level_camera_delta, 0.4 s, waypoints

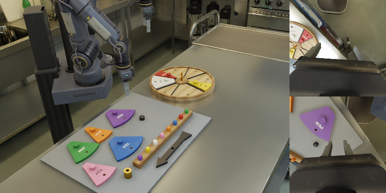R -129 718 1236, 0 100 1, -28 0 96, 36. L -23 588 1731, 0 100 0, -17 0 99, 110. Base. Camera 1666, -3 52 85, 100 6 0

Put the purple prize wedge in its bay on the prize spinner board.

R450520440499511501500 L500500500500500500500 B500500500
